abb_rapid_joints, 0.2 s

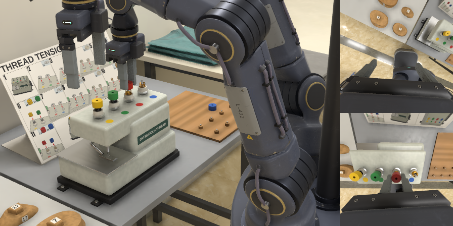R joints -48 34 -49 81 5 76 18, 493 -151 245, 0 0 -100, -26 -97 0, 26. L joints -16 14 4 62 -21 110 14, 424 223 430, 0 0 -100, 0 -100 0, 110. Torso joints 400. Base. Camera -12 1118 808, 27 -86 -43, -96 -28 -3
T_ROB_R: MoveAbsJ [-47.6,34.1,-48.7,81.0,5.1,76.2,17.6], vmax, fine, tool0;
T_ROB_R: g_MoveTo 25.8;
T_ROB_L: MoveAbsJ [-16.1,13.9,4.2,62.1,-21.1,110.0,14.0], vmax, fine, tool0;
T_ROB_L: g_MoveTo 110.0;
Set_torso [400.3];
Set_base [0.0,0.0,0.0];

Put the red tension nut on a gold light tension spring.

T_ROB_R: MoveAbsJ [-47.3,34.4,-48.5,81.6,5.2,75.4,17.5], vmax, fine, tool0;
T_ROB_R: g_MoveTo 17.6;
